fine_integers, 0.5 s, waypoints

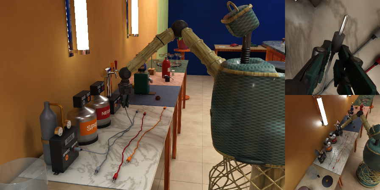R 749 -427 101, 4 -10 -99, -92 -40 0, 16. Base. Camera 400 1463 722, 11 -95 -28, -99 -12 0
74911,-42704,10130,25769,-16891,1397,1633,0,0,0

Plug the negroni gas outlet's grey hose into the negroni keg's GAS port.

75935,-33248,21082,29918,-8537,1445,0,3,0,3
